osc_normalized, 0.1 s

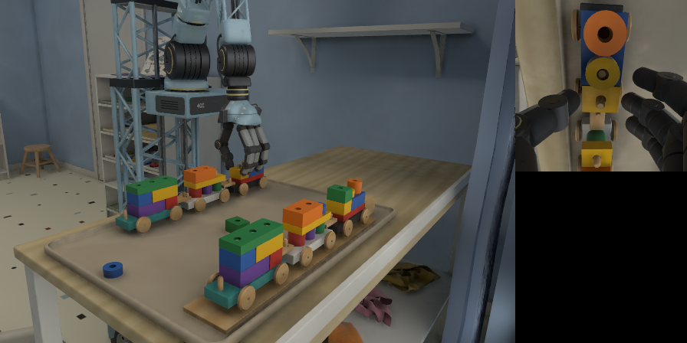R 454 -210 91, 5 -1 -100, 100 -6 5, 44, tips 0 -35 176, 30 41 178, 0 33 180, -30 41 178. Base. Camera 1096 -1063 357, -54 80 -26, 82 57 2

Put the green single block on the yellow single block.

[0.050, -0.062, 0.063, 0.000, 0.000, 0.000, 0.28, 0.000, 0.000, 0.000, 0.000, 0.000, 0.000, 0.000, 0.008, -0.002, 0.000, 0.000, 0.000, 0.000, 0.000, 0.000]
